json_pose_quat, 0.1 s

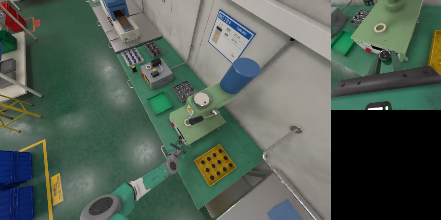R 307 -182 188, 43 -69 -59, -85 -53 0, 28. Base. Camera 253 -29 999, 37 -20 -91, -48 -88 0
{"arm": {"position": [0.307, -0.182, 0.188], "rotation": [0.221, 0.780, -0.431, 0.395], "gripper": 0.028}, "base": [0.000, 0.000, 0.000]}

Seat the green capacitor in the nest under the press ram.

{"arm": {"position": [0.349, -0.215, 0.188], "rotation": [0.241, 0.756, -0.474, 0.383], "gripper": 0.000}}
